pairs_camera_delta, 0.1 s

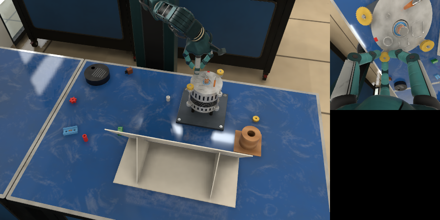R 121 -162 1162, 2 63 78, -91 34 -26, 21, tips 0 -20 151, 16 9 151, -16 9 151. Base. Camera 981, -1 -63 -78

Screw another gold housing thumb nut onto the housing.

position x=+0 y=+0 z=+0 rotation rx=+0.3 ry=+2.4 rz=+3.4 grip=-15 thumb thumb_x=+0 thumb_y=+5 thumb_z=-1 index index_x=-8 index_y=-5 index_z=-4 middle middle_x=+9 middle_y=-5 middle_z=-4 | base forward=+0 left=+0 turn_left=+0.0
